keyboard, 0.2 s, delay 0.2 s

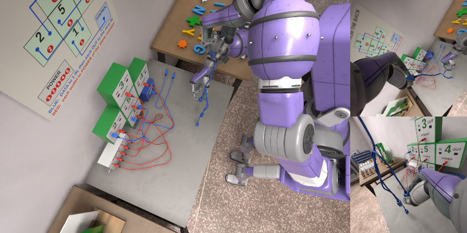R 113 862 423, 15 68 -72, -98 0 -20, 6, tips 15 33 125, 15 65 126, 6 44 74, -10 40 66. L 99 459 357, -7 93 -37, 79 -18 -59, 1, tips 14 -36 124, 16 -60 125, 7 -45 63, -11 -43 55. Base. Camera 1094, -1 93 36, 100 1 0

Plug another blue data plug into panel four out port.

R> x6 thumb 0 6 -3 index 1 -7 -3 middle 0 0 -2 ring 0 0 -1 L> x1
